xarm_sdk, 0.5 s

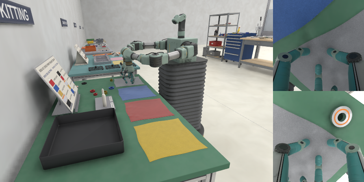R 545 -79 25, 0 0 -100, -100 5 0, 47, tips 0 -32 147, 27 16 146, -27 16 146. L 553 87 24, 0 0 -100, 100 -5 0, 47, tips 0 31 146, 27 -16 146, -27 -16 146. Base. Camera 818 1464 481, -21 -91 -37, -97 24 -5
right.set_servo_cartesian([545.1, -79.3, 24.7, 179.9, 0.0, -92.9])
right.set_gripper_position(283)
right.move_thumb(0.0, -32.1, 146.6)
right.move_index(27.1, 16.0, 146.4)
right.move_middle(-27.1, 16.0, 146.4)
left.set_servo_cartesian([552.9, 87.2, 24.0, -179.9, -0.2, 87.2])
left.set_gripper_position(279)
left.move_thumb(0.0, 31.3, 146.5)
left.move_index(27.1, -15.6, 146.4)
left.move_middle(-27.1, -15.6, 146.4)
base.move(0.0, 0.0, 0.0)

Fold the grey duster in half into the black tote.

right.set_servo_cartesian([546.5, -78.0, 11.1, 179.9, 0.0, -92.9])
right.set_gripper_position(285)
right.move_thumb(0.0, -32.1, 146.3)
right.move_index(27.2, 16.3, 146.9)
right.move_middle(-27.2, 16.3, 146.9)
left.set_servo_cartesian([553.4, 85.8, 10.5, -179.9, -0.2, 87.2])
left.set_gripper_position(283)
left.move_thumb(0.0, 32.0, 146.1)
left.move_index(27.6, -15.7, 146.3)
left.move_middle(-27.6, -15.7, 146.3)
